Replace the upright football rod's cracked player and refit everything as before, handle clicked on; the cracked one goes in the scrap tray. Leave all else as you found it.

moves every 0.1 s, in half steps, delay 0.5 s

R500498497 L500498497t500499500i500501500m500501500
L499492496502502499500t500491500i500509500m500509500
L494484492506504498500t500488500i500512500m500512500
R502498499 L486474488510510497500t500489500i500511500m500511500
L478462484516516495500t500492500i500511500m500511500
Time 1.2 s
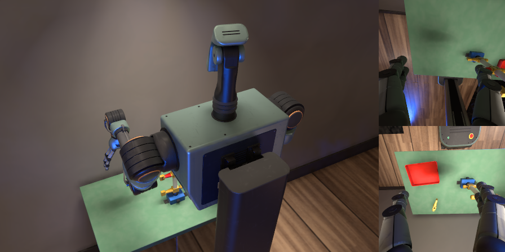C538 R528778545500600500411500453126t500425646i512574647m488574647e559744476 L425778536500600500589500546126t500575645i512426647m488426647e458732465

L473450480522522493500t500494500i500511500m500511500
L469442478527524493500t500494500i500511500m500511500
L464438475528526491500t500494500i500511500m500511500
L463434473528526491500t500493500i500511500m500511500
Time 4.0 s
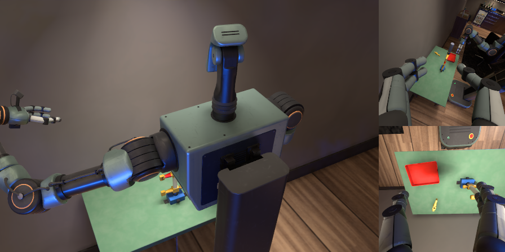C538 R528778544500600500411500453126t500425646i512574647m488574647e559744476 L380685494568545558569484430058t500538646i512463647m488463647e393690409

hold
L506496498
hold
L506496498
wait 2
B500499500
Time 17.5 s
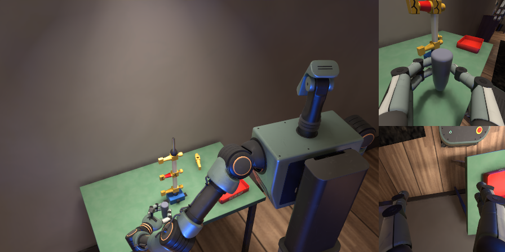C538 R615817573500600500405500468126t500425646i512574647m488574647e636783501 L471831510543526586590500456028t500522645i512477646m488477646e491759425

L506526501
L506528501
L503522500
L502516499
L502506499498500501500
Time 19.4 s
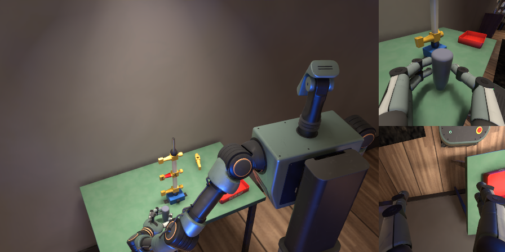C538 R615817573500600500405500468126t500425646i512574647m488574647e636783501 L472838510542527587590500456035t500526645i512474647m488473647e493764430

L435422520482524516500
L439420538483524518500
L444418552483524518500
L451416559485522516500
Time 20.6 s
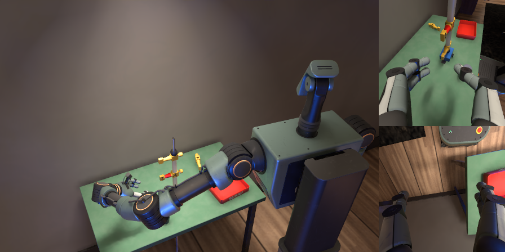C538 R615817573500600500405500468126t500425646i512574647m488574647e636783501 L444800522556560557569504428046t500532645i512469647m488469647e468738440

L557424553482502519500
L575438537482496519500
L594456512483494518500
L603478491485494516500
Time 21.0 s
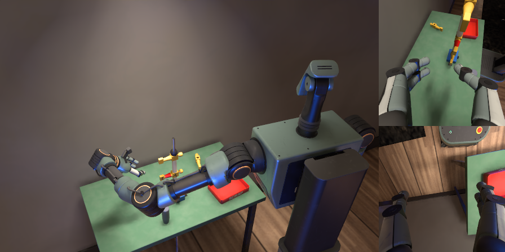C538 R615817573500600500405500468126t500425646i512574647m488574647e636783501 L443783537552572546563504423046t500532645i512469647m488469647e466739452

L603496478485494514500
L594508475487494510500
L574518490491496504500
L556522508494500502500
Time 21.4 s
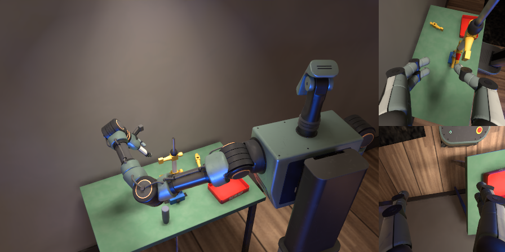C538 R615817573500600500405500468126t500425646i512574647m488574647e636783500 L454769547541584536563503422046t500532645i512469647m488469647e466740457

L540518520
L527512520498502501500
L516504508
hold
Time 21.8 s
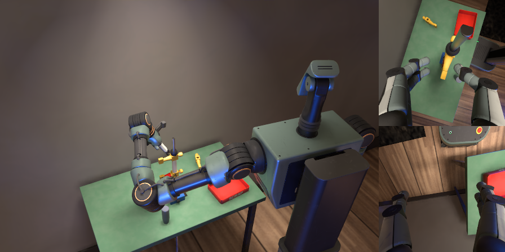C538 R615817573500600500405500468126t500425646i512574647m488574647e636783500 L474769543531591529566501425046t500532645i512469647m488469647e467741451

hold
hold
hold
hold
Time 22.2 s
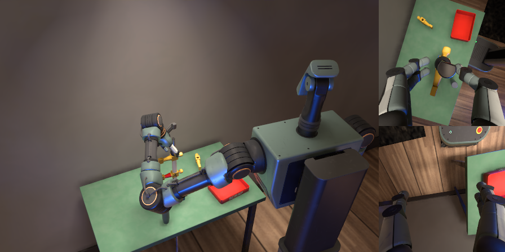C538 R615817573500600500405500468126t500425646i512574647m488574647e636783501 L481773546531591527565500424046t500532645i512469647m488469647e472750458

L503498500
hold
L503498498
L503498498
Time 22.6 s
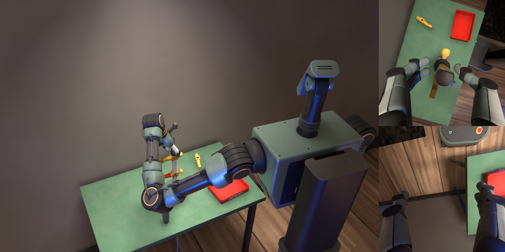C538 R615817573500600500405500468126t500425646i512574647m488574647e636783500 L481773546531591526565500424046t500532645i512469647m488469647e473751458

hold
hold
L503498498500498500500t500495500i500505500m500505500
hold
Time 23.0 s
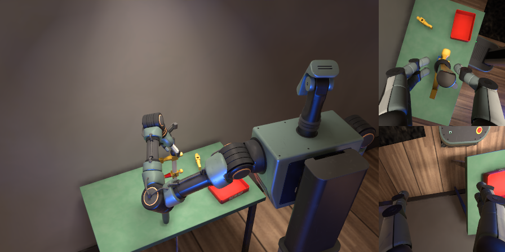C538 R615817573500600500405500468126t500425646i512574647m488574647e636783500 L481773546531591526565500424046t500532645i512469647m488469647e473751459

Lt500495500i500505500m500506500
Lt500495500i500505500m500505500
Lt500495500i500505500m500505500
Lt500495500i500505500m500505500
Lt500495500i500505500m500505500
Lt500501500i500505500m500505500
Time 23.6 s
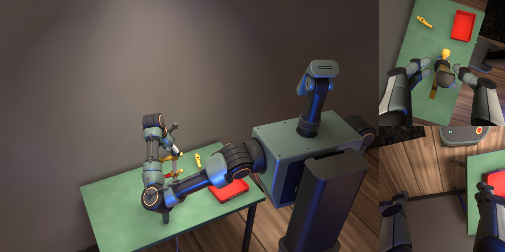C538 R615817573500600500405500468126t500425646i512574647m488574647e636783500 L482773546531591527566500425039t500529645i512472647m488472647e473751458

Lt500501500i500501500m500502500
Lt500491497i500506498m500506498
L502496499t500481494i500511496m500510496
L502488499500498500500t500476490i500516494m500515494
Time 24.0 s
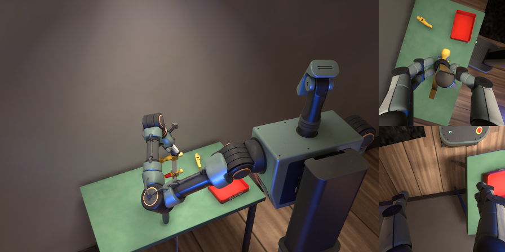C538 R615817573500600500405500468126t500425646i512574647m488574647e636783500 L482773546531591527566500425027t500523645i512479647m488479647e473751458

L502478499500494500500t500478491m500515494
L503460498501484502500i500516494m500516494
L503446498501474502500
L503434498500466500500
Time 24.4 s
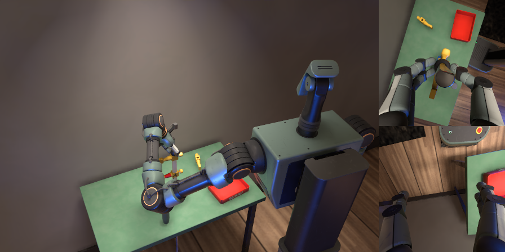C538 R615817573500600500405500468126t500425646i512574647m488574647e636783500 L481773546531591527566500425024t500522645i512481647m488481647e473751458

L503428498500462500500
L503426498500460500500
L504428499502462499500
L504436499502466499500
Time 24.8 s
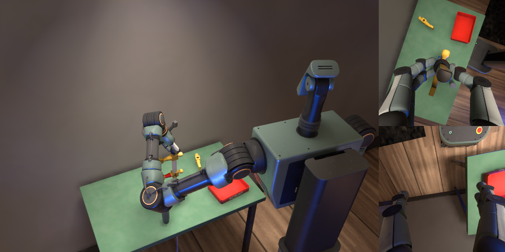C538 R615817573500600500405500468126t500425646i512574647m488574647e636783500 L482768546528591529571500430022t500521645i512481646m488481646e470746457

L500446500500472500500
L482468503500482500500
L462490509500492500500
L437514512500496500500
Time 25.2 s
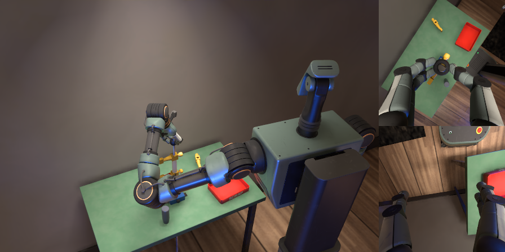C538 R615817573500600500405500468126t500425646i512574647m488574647e636783500 L482756546521592535586500449022t500521645i512481646m488482646e466740456

L416532515500496500500
L408550511
L410560507501496502500
L420572500
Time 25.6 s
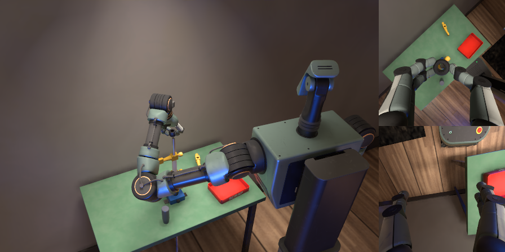C538 R615817573500600500405500468126t500425646i512574647m488574647e636783501 L479745547513591539595500468022t500521645i512481646m488481646e465737460

L431582491501496502500
L445590483500496500500
L455596479500496500500
L467600475500496503500
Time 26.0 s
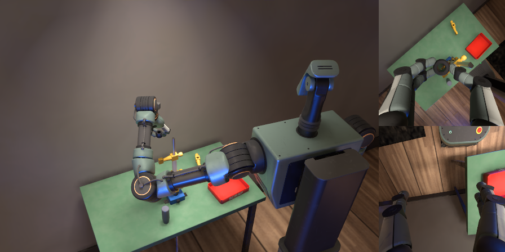C538 R615817573500600500405500468126t500425646i512574647m488574647e636783500 L461753550513591539595499469022t500521645i512481646m488481646e465737458

L476602471500496503500
L483604468501496502500
L489604466500496500500
L497602465500496500500
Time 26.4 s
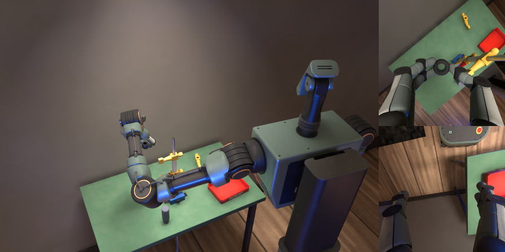C538 R615817573500600500405500468126t500425646i512574647m488574647e636783500 L447771548512591539596499472022t500521645i512481646m488481646e466739452

L501606464500496500500
L502606466500496500500
L503604468500496500500
L503606468
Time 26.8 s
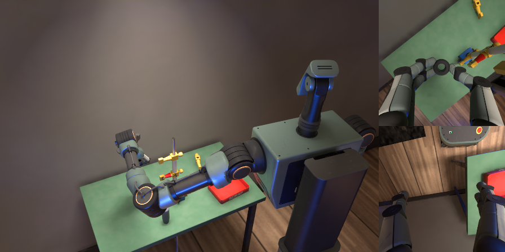C538 R615817573500600500405500468126t500425646i512574647m488574647e636783500 L442793542511591540597500475022t500521645i512481646m488481646e469742446

L503606470501496502500
L501600474
L498586481498496501500
L499564488
